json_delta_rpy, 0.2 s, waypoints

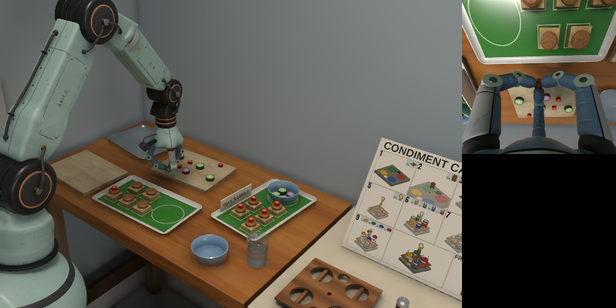R 446 20 879, 1 0 -100, 52 85 0, 10, tips 0 -14 131, 11 6 131, -11 6 131. Base. Camera -535 -900 1663, 72 51 -48, 59 -81 3

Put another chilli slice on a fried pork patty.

{"arm": {"position": {"x": -47.1, "y": 18.8, "z": 0.0}, "rotation": {"roll": 0.1, "pitch": 0.4, "yaw": 0.0}, "grip": 0.00, "thumb": {"thumb_x": 0.0, "thumb_y": 3.5, "thumb_z": -2.0}, "index": {"index_x": -5.8, "index_y": -2.8, "index_z": -3.7}, "middle": {"middle_x": 5.4, "middle_y": -2.7, "middle_z": -3.3}}}
